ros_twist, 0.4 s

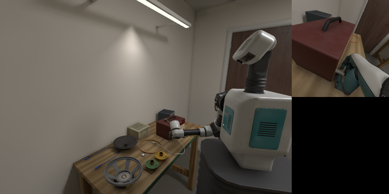R 286 -530 29, 32 -21 -92, -55 -83 0, 10, tips 18 30 106, 18 64 108, 7 44 74, -10 41 64, -22 39 58. Base. Camera 326 591 646, 17 -96 -22, -98 -18 0

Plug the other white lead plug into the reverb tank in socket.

twist: {linear: {x: -0.024, y: 0.015, z: 0.049}, angular: {x: 0.00, y: 0.00, z: 0.00}}
gripper: {position: 0.010}
thumb: {thumb_x: 0.000, thumb_y: 0.000, thumb_z: 0.000}
index: {index_x: 0.000, index_y: 0.000, index_z: 0.000}
middle: {middle_x: 0.000, middle_y: 0.000, middle_z: 0.000}
ring: {ring_x: 0.000, ring_y: -0.002, ring_z: 0.004}
little: {little_x: 0.000, little_y: 0.000, little_z: 0.000}
cmd_vel: {linear: {x: 0.000, y: 0.000}, angular: {z: 0.000}}
